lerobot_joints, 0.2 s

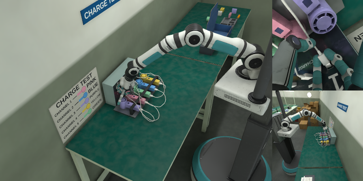R joints -34 61 67 -17 31 39, 715 398 112, 39 8 -92, 91 13 40, 25, tips 0 -20 147, 113 -37 129, 13 16 147, -13 16 147, -113 -37 129. Torso joints 759. Base. Camera -248 1257 1218, 53 -54 -65, -75 -65 -7
{"j1.pos": -34.1, "j2.pos": 61.0, "j3.pos": 66.9, "j4.pos": -17.2, "j5.pos": 31.4, "j6.pos": 38.8, "grip.pos": 16, "thumb_x.pos": 0.0, "thumb_y.pos": -19.7, "thumb_z.pos": 146.9, "index_x.pos": 112.5, "index_y.pos": -36.5, "index_z.pos": 129.3, "middle_x.pos": 13.1, "middle_y.pos": 15.9, "middle_z.pos": 146.7, "ring_x.pos": -13.2, "ring_y.pos": 16.4, "ring_z.pos": 147.3, "little_x.pos": -112.5, "little_y.pos": -36.8, "little_z.pos": 128.7, "t1.pos": 758.7, "forward.pos": 0.0, "left.pos": 0.0, "turn_left.pos": 0.0}

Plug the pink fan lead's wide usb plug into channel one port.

{"j1.pos": -34.0, "j2.pos": 61.5, "j3.pos": 65.9, "j4.pos": -16.9, "j5.pos": 31.9, "j6.pos": 38.4, "grip.pos": 6, "thumb_x.pos": 0.0, "thumb_y.pos": -19.6, "thumb_z.pos": 146.9, "index_x.pos": 112.1, "index_y.pos": -36.1, "index_z.pos": 129.8, "middle_x.pos": -4.0, "middle_y.pos": 13.8, "middle_z.pos": 140.6, "ring_x.pos": 4.6, "ring_y.pos": 14.1, "ring_z.pos": 141.0, "little_x.pos": -112.5, "little_y.pos": -36.8, "little_z.pos": 128.6, "t1.pos": 758.7, "forward.pos": 0.0, "left.pos": 0.0, "turn_left.pos": 0.0}
